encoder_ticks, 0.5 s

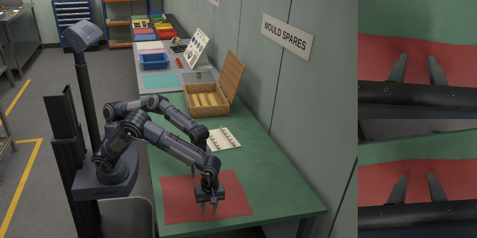R joints 24 30 -6 76 -16 64 -116, 477 -480 29, 0 0 -100, -100 -4 0, 35. L joints -43 80 22 32 -34 87 -29, 469 -259 29, 0 0 -100, 100 4 0, 35. Torso joints 407. Base. Camera 292 -1295 948, 8 86 -51, 99 -10 -2
2322,2393,1977,2913,1871,2780,729,35,1555,2959,2301,2416,1656,3036,1713,35,407,0,0,2048

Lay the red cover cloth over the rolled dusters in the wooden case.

2327,2406,1977,2922,1871,2758,730,35,1561,2965,2298,2434,1655,3014,1717,35,407,0,0,2048
